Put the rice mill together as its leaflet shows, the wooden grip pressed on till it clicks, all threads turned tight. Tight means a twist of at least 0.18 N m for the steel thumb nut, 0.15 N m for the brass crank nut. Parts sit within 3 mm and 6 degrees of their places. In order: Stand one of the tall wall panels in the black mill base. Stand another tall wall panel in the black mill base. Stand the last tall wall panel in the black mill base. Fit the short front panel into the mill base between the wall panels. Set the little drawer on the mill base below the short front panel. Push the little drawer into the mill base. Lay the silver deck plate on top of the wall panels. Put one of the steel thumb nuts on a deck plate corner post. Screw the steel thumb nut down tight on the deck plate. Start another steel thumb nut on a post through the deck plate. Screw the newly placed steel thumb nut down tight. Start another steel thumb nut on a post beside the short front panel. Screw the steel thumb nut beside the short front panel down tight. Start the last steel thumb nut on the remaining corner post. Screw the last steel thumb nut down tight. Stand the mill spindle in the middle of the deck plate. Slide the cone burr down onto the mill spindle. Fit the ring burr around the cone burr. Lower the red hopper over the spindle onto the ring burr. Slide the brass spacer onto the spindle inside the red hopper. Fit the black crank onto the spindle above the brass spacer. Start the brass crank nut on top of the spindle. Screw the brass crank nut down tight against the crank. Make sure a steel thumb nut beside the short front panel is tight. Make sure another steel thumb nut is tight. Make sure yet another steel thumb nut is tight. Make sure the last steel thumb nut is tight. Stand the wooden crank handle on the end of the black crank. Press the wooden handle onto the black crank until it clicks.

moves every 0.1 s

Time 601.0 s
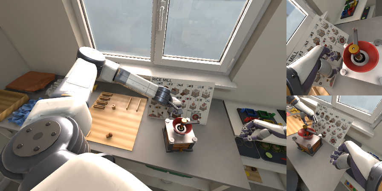C544 R618632317457590493484500599002t515538624i521555626m504555626r487556622l473558609e612598224 L544644361500600500422500437033t515477624i523429626m506429625r490460566l479461560e450559353

L485511493500481500500
L488515491500484500500e502511499
L492516491500488500500e505508500
L496511494500493500500e505506500
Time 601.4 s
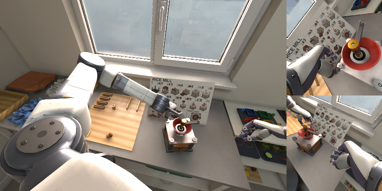C544 R618632317457590493484500599002t515538624i521555626m504555626r487556622l473558609e612598224 L539649358500600500436500423033t515477624i523429626m506429625r490460566l479461560e450564353

L498506497
hold
hold
hold
L500505500
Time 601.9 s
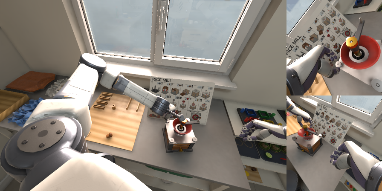C544 R618632317457590493484500599002t515538624i521555626m504555626r487556622l473558609e612598224 L539651357500600500440500420033t515477624i523429626m506429625r490460566l479461560e450565353

L501510499
L501514499
L501513499
L500508500
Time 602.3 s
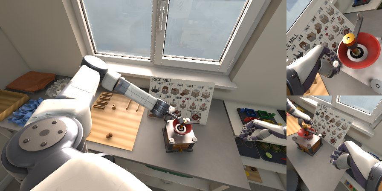C544 R618632317457590493484500599002t515538624i521555626m504555626r487556622l473558609e612598224 L539655357500600500439500420033t515477624i523429626m506429625r490460566l479461560e452567353

hold
hold
Lt500495500i500506500m500505500
hold
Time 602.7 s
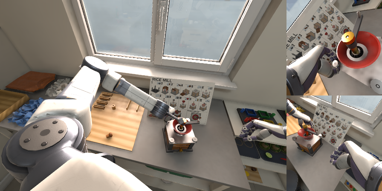C544 R618632317457590493484500599002t515538624i521555626m504555626r487556622l473558609e612598224 L539656357500600500439500420028t515474624i524432626m506431625r490460566l479461560e452567353

Li500506500m500505500
Lt500497500i500506500m500505500
Lt500497500i500506500m500505500
Lt499497500m500505500
Lt500492498i499506498m500504498r500500499
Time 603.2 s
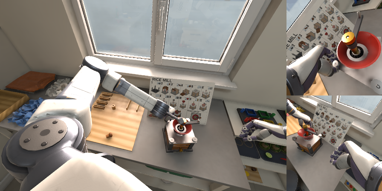C544 R618632317457590493484500599002t515538624i521555626m504555626r487556622l473558609e612598224 L539656357500600500439500420019t515472625i524438626m506437626r490460566l479461560e452567353

Lt502474490i498514494m499512494r500500497l500500498
Lt505459479i496521490m499519489
Lt506457476i496523489m499521488r500500497l501500497
Lt505457476i496525489m499522488r500500497
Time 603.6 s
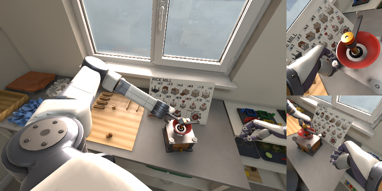C544 R618633317457590493484500599002t515538624i521555626m504555626r487556622l473558609e612598224 L539656356500600500439500421015t516468624i522439625m506437625r490460563l479461557e452568353

L499500501t505458477r500500497l501500498
Lr500500497l500500498
Lt504457476i494523489r500500497l500500498
hold
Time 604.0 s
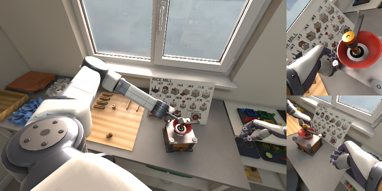C544 R618632317457590493484500599002t515538624i521555626m504555626r487556622l473558609e612598224 L539656357500600500440500420013t518468624i529444624m509437625r490460559l479461554e452568353

Li492521490r500499498l500499498
Li491514494m496524488r500499498l500499498
hold
Li491515492r499499499l500499498
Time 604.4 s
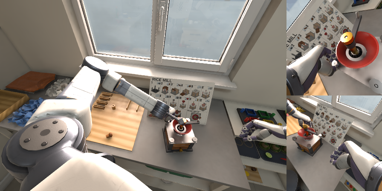C544 R618632317457590493484500599002t515538624i521555626m504555626r487556622l473558609e612598224 L539656356500600500439500421010t517466623i526445624m503437625r490460557l479460552e452568353

L500500503
Lt504461477i495517491m502526486r500499499l500499499
hold
Lt502462479i500519492r500498499
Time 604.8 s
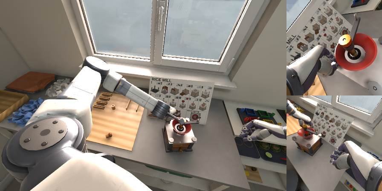C544 R618633317457590493484500599002t515538624i521555626m504555626r487556622l473558609e611598224 L540656356501600500439501421000t523450617i517446623m506441624r490458556l478458551e452568353

Lt498467481i502520491
Lt496494497i503509497m499508496r500499500
Lt498512505i500497501m500493503r500501500
Lt497514505i499495501m500490503
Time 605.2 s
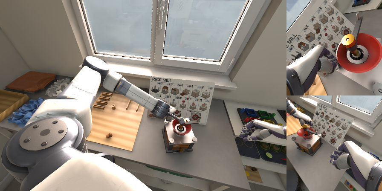C544 R618633317457590493484500599002t515538624i521555626m504555626r487556622l473558609e612598223 L540656357500600500439500421000t526449617i519445624m506444623r490457556l478458551e452568352

Lt496515504i498494500m500490502r500501500
Lt493521505i500492500m500491500r500501502l500501501
Lt489525506i502491501m500494500r500501506l501503503
Lt487527506i504492502l501502505
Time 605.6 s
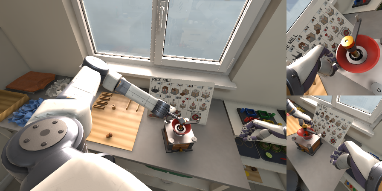C544 R618633317457590493484500599002t515538624i521555626m504555626r487556622l473558609e611598224 L540655357501600500439501421017t524465621i519435624m506431625r490459560l479461553e452567353

Lt485526504l500501503
Lt484520502i503497501r500500502l500500502
Lt497501500i503499500r500500502l500499503
Lt503491500
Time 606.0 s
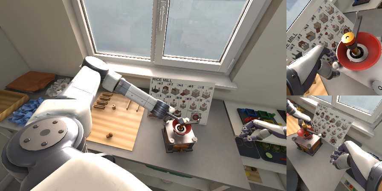C544 R619632317457590493484500599002t515538624i521555626m504555626r487556622l473558609e612598223 L539656357500600500439500420039t510485625i523431626m506431625r490459563l478460557e452568352

Lt506489500r500500502l500500503
Lr500500502
hold
L499499500500495500500t501497500
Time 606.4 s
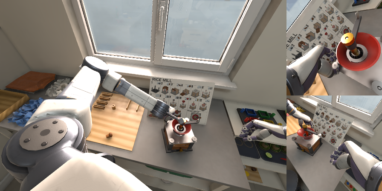C544 R618632317457590493484500599002t515538624i521555626m504555626r487556622l473558609e612598224 L539656357500600500440500420032t515478625i524431625m506431625r490459565l478461559e452568353

L499500501500486500500
L500500500500483500500
L501500500500489500500
Lt501497499
